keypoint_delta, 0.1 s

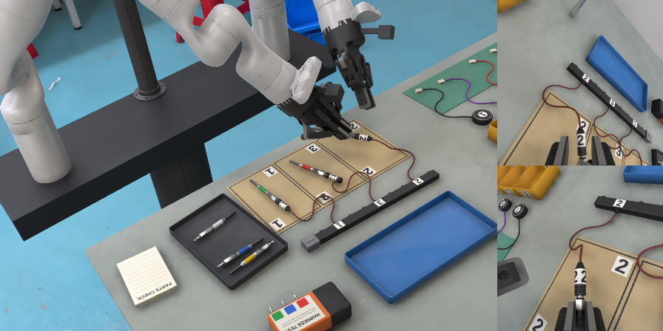R 80 726 945, 64 77 4, -41 39 -82, 8. L 134 684 982, 21 67 -71, -43 -59 -68, 22. Camera 794, -9 64 76, 99 14 0

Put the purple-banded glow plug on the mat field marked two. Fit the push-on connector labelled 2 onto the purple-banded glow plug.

R514502516489512474494502485 L514493510500502503504499502
